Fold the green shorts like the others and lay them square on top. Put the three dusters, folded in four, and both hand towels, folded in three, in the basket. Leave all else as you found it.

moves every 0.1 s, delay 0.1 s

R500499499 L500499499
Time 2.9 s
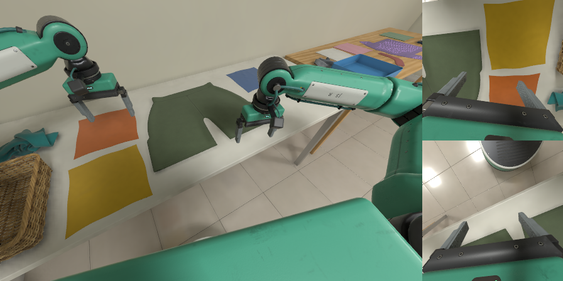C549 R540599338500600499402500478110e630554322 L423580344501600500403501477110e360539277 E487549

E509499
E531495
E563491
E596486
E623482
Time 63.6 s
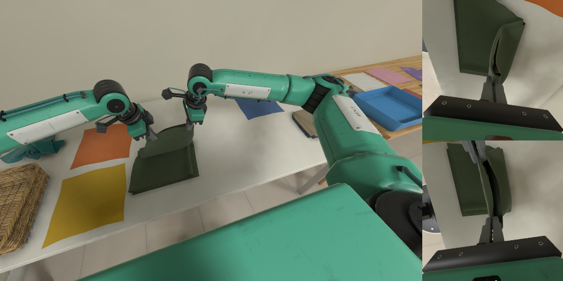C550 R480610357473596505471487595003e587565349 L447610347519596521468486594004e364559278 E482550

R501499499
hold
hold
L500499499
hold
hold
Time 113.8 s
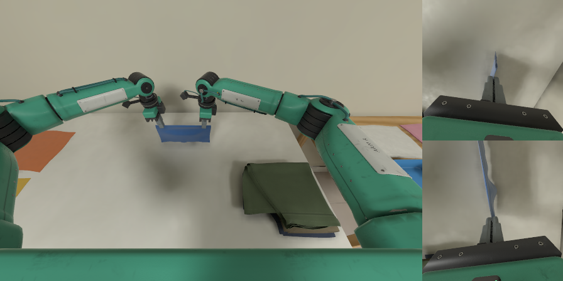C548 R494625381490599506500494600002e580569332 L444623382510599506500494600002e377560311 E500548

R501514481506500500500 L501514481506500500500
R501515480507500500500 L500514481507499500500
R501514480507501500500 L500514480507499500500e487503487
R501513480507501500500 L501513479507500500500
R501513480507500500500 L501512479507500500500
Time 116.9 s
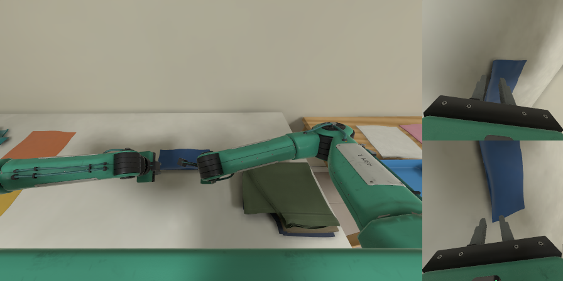C548 R497645337490588546500454589028e593585326 L444644340509588546492455589028e355574283 E500548

R515481497493495498500 L502485500492491497500
R517480497492494498500 L502485501491490497500
R518480498492494498500 L502485501490490497500
R517481498492495498500 L502485501490490497500
R514485499493496498500 L502488501492491497500
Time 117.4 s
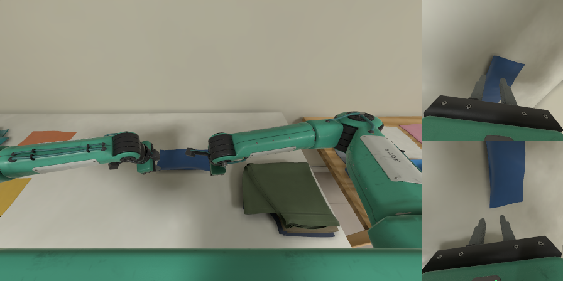C548 R505635336489594532489467594031e602575325 L444636341508594532473471592031e356570287 E500548

R510489499495496499500 L501492501494493498500
R506494499 L501496500
R502497499
hold
L500499499
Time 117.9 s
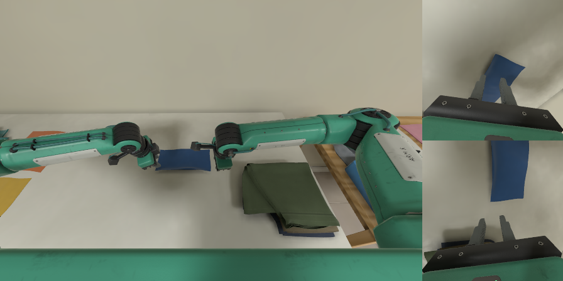C548 R509631336489596526484473595031e607571324 L445634341509596526465479591031e357568289 E500548

R502499499 L501499499500499500503
R508497499499500500500 L503499502499496499500
R515495499498500500500 L506499505497492499500
R521493499497501500500 L509499507496488499500
R525491499497501500500 L512500508496486498500e512500517
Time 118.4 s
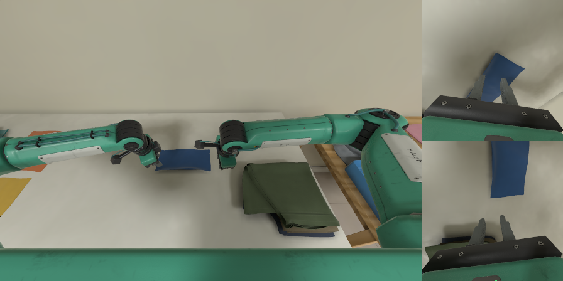C548 R513630336490597524484475595031e610570322 L446634343508597524457482588034e359569291 E500548

R526489499496500500500 L511500509495485498500
R526489500496501500500 L511500509495484499503
R525490500496501500500 L511501509496484499500
R524490499496501500500 L511501509496484499500
R524489500497502500500 L511501509496484499500
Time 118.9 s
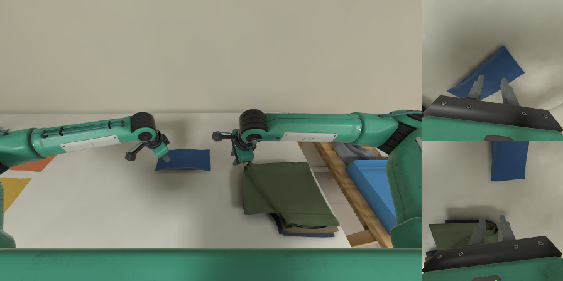C548 R527624336490598517486482597031e623566315 L452634349505598517432491573037e366570300 E500548

R524489500497502500500 L511502508496484499500
R524490500496502500500e517491486 L511503508496484499500
R523490500496502500500 L510503508497484499503
R523490500496502500500 L510502508497484499500
R522490500496502500500 L511503508496485499500
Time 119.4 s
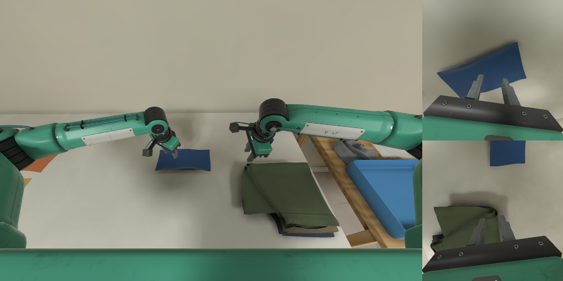C548 R540619337490599510490488599031e634562306 L458636354503599510413497549040e373573307 E500548

R522489500496502501500 L511504508496485500500
R521489500497502500500 L510506508497484500500
R521489501497503500500 L510509507497484500500e516505511
R520489501496504500500 L510512507497484500500
R518490501496504500500 L510513507498485501500
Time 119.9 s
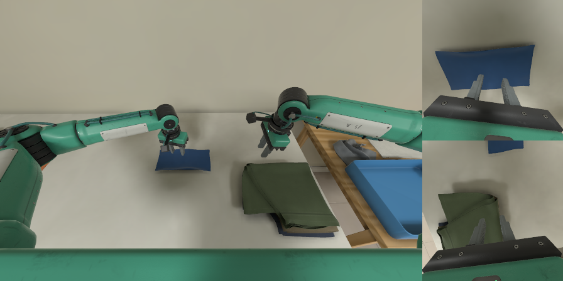C548 R551613338489599504495495600031e642560298 L464640358501600504402500520040e381576313 E500548

R515492501497503500500 L508513505498487501500
R512493500498503500500 L506511504498490500500
R508494500 L504508502499493500500
R504496500499501500500 L502503500
L500500500500499500500
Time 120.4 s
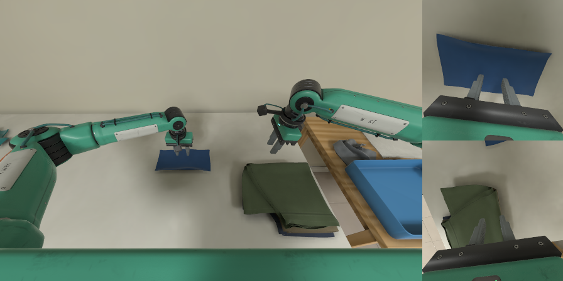C548 R558610339489599500500500600031e645558293 L467647361499600500400499501040e387580316 E500548

hold
hold
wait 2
R498499498 L499499499
hold
R498500499 L499499499
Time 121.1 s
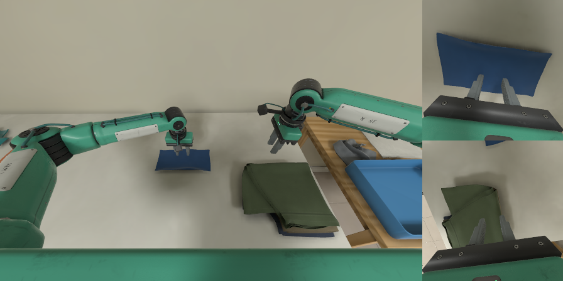C548 R558610338489599500500500600031e645558293 L467647361499600500400499500040e388581316 E500548

hold
hold
hold
L500503498
L500507497
L500511497
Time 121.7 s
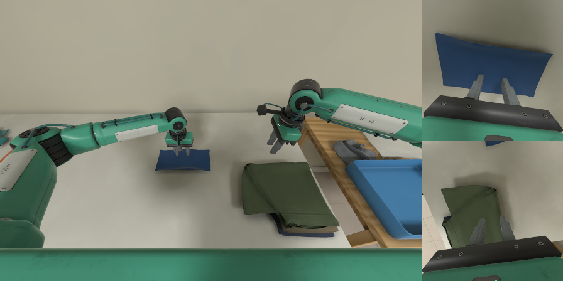C548 R558610339489599500500500600031e645558293 L467648361499600500400499500040e388581316 E500548

L501513497
L501513497
L500511498
L499508499
L499506499
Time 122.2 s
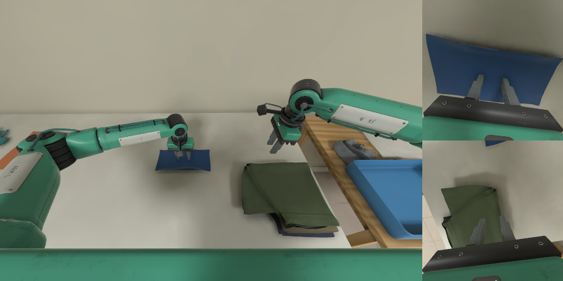C548 R558610339489599500500500600031e645558293 L468655360499600500400499500040e388584315 E500548

L500503499
hold
R500499499
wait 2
L499502499
L499502499500500500490
hold
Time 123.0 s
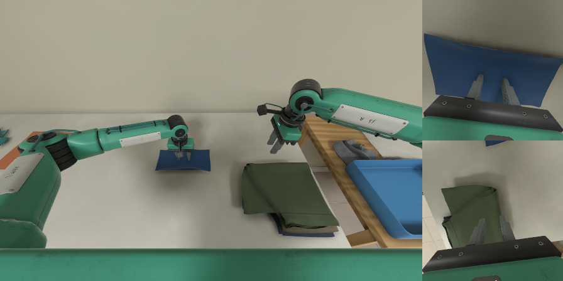C548 R558610339489599500500500600031e645558293 L468655360500600500400500500039e389585315 E500548

hold
hold
L499502499500500500490
L499502499500500500490
hold
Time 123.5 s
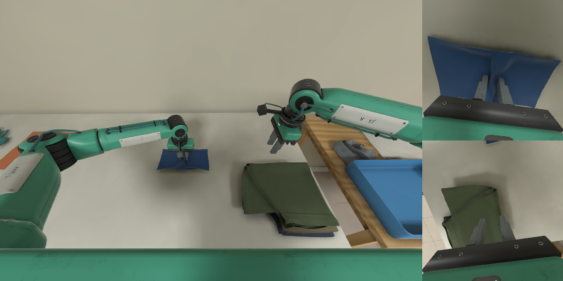C548 R558610339489599500500500600031e645558293 L468655361500600500400500500020e389585315 E500548

hold
L499502499500500500490
L499502499500500500490
hold
hold
L499502499500500500495
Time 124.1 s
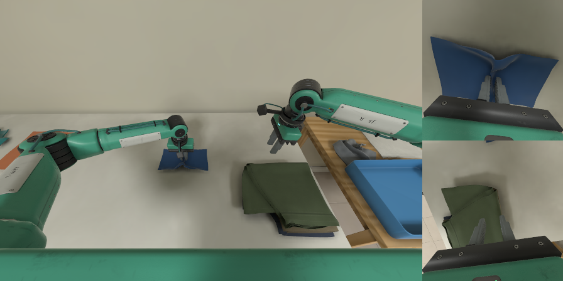C548 R558610339489599500500500600031e645558293 L468655361500600500400500500011e389585315 E500548

L499502499500500500495
hold
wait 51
L499496498e500495502
L499489498
L499481499
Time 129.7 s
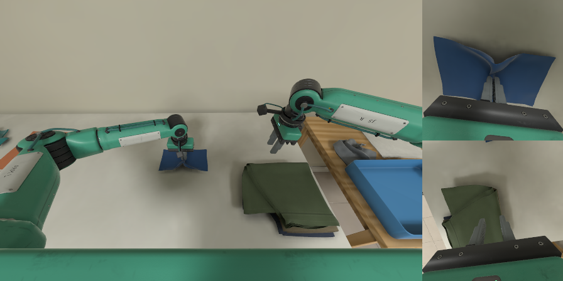C548 R558610338489599500500500600031e645558293 L468654360500600500400500500003e388584315 E500548

L499475499
L500474499500500500495
L500475500
L500475500
L499475499
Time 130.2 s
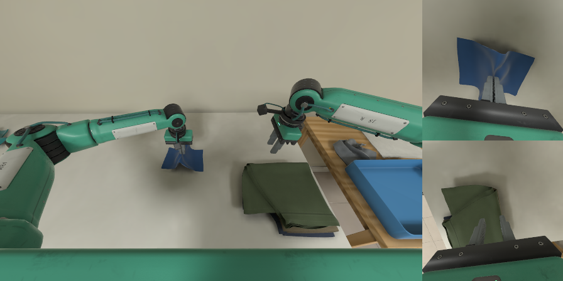C548 R558610338489599500500500600031e645558293 L468641360500600500400500500002e387579316 E500548

L499474499
L499474499
L500475499e500486503
L500475499
L499477499
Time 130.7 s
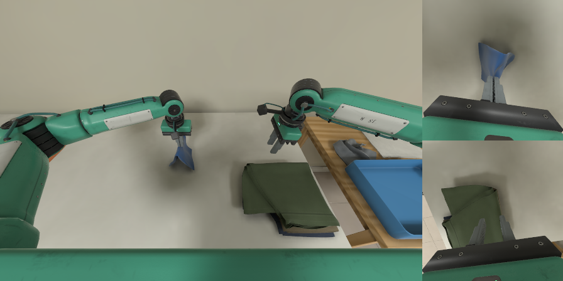C548 R558610338489599500500500600031e645558293 L468627360500600500400500501002e386572317 E500548

L499479499
L499484499
L500489499
L500494499
hold
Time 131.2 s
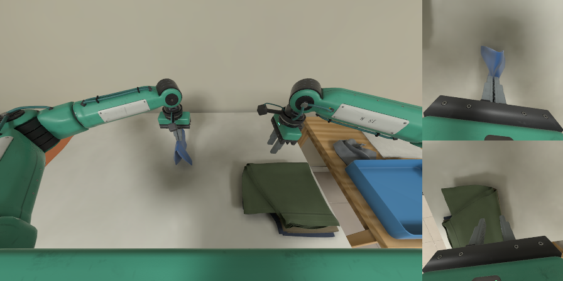C548 R558610338489599500500500600031e645558293 L468619360500600500400500501002e386568317 E500548

hold
hold
hold
hold
hold
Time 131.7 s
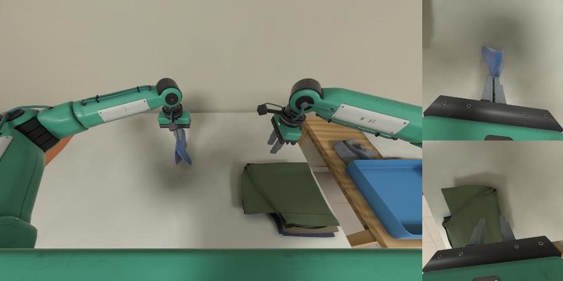C548 R558610338489599500500500600031e645558293 L468618360500600500400500500002e386568317 E500548

hold
hold
hold
hold
hold
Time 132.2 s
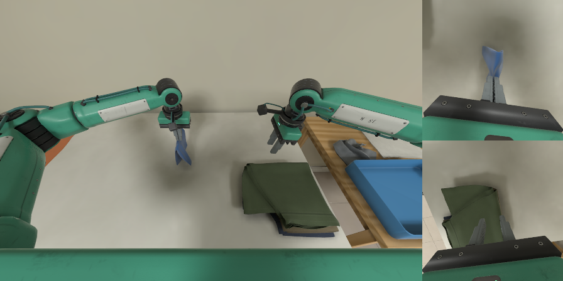C548 R558610338489599500500500600031e645558293 L468619360500600500400500501002e386568317 E500548

hold
hold
hold
hold
hold
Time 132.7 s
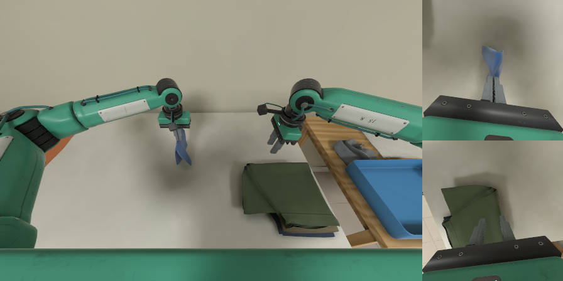C548 R558610338489599500500500600031e645558293 L468619360500600500400500501002e386568317 E500548

hold
hold
hold
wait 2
L494494495
L487489491
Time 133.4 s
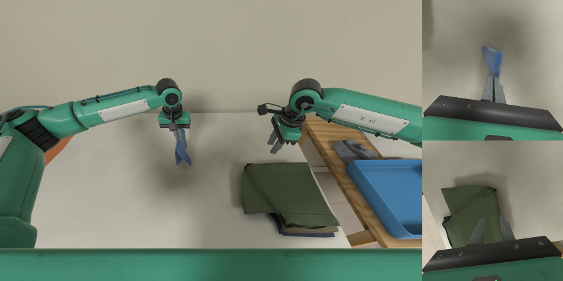C548 R558610338489599500500500600031e645558293 L468619360500600500400500500002e386568317 E500548

L481485487
L478483484
L477483483
L476483484
L476485484
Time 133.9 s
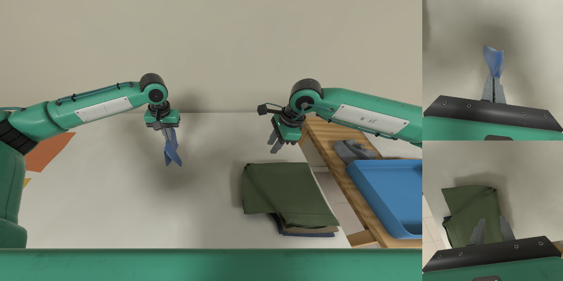C548 R558610338489599500500500600031e645558293 L458611353500600501400500501002e376564311 E500548

L476486483e480490482
L475487483
L475489482
L475491482
L475491483
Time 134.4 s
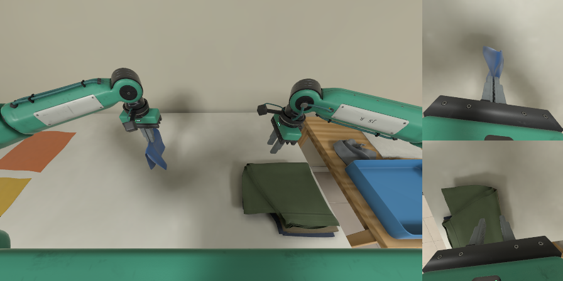C548 R558610339489599500500500600031e645558293 L444604345500600501400500501002e364560300 E500548

L475491483
L474492482
L474492482
L474493482
L474494482
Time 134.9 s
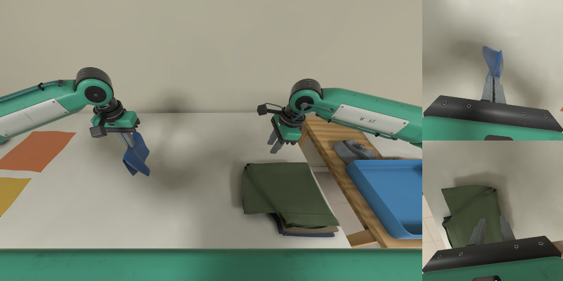C548 R558610339489599500500500600031e645558293 L430600335500600501400500501002e354559285 E500548

L474495482
L475496483
L478497485
L483498488
L489498491
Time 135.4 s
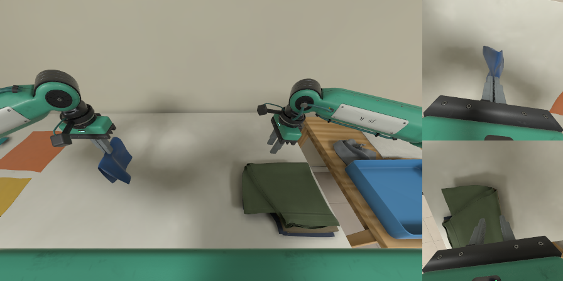C548 R558610339489599500500500600031e646558294 L416598326500600501400500501002e346558268 E500548

L495499495
hold
L500499499
hold
hold
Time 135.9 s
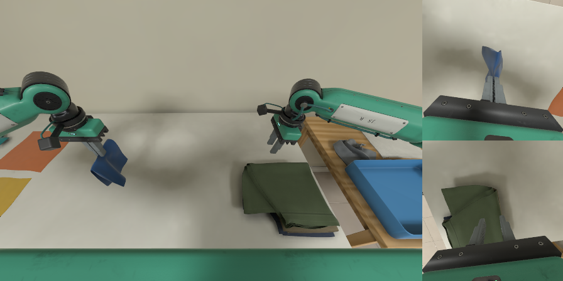C548 R558610339489599500500500600031e645558294 L413597324500600500400500501002e344557264 E500548

hold
hold
hold
hold
hold
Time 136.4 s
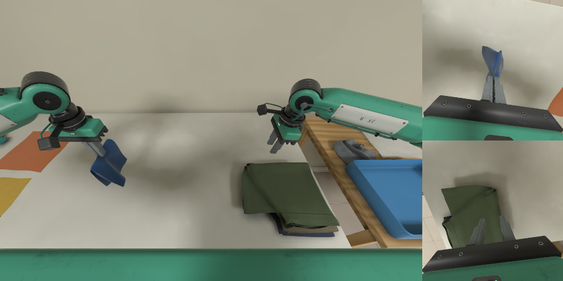C548 R558610339489599500500500600031e645558294 L413597324500600500400500501002e344557264 E500548

hold
hold
hold
hold
hold
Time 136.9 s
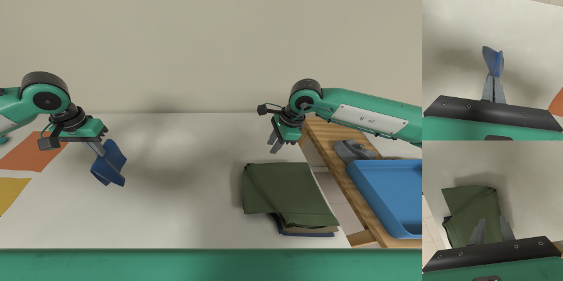C548 R558610339489599500500500600031e645558294 L413597324500600500400500501002e344557264 E500548

hold
hold
hold
hold
B500502500
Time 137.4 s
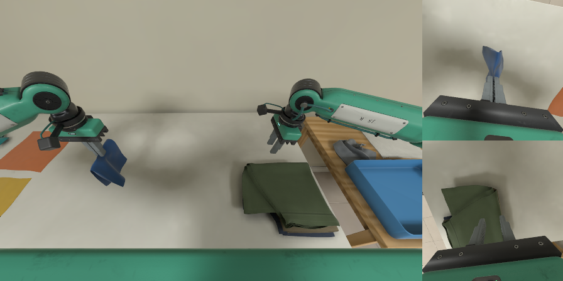C548 R558610339489599500500500600031e645558294 L413597324500600500400500501002e344557264 E500548

B500506500
B499510500
B499515500
B499521500
B499526500
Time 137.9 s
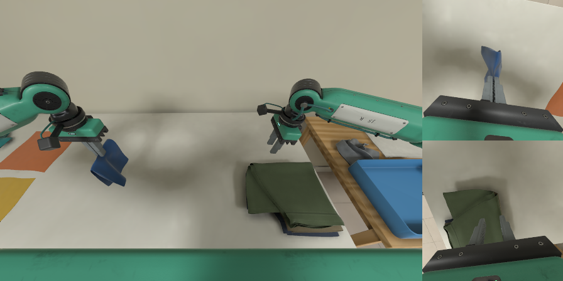C548 R558610339489599500500500600031e646558294 L413597324499600500400499501002e345557264 E500548

B498530500
B498535500
B498539499
B497543499
B497548500
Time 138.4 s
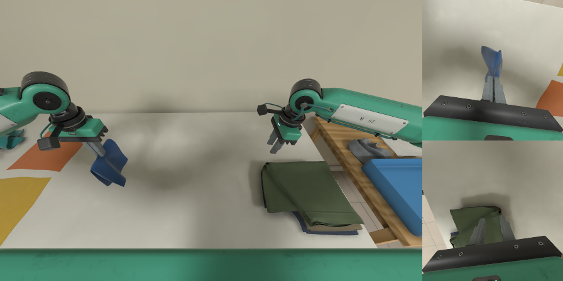C548 R558610339489599500500500600031e647558294 L413597324500600500400500501002e346557264 E500548

B497552500
B497555500
B497558500
B496561500
B496563500
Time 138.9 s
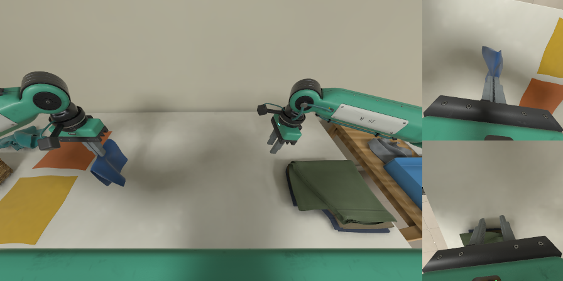C548 R558610339489599500500500600031e649558294 L413597324500600500400500501002e348557264 E500548

B496566499
B496568499
B496570500
B496571500
B496572499
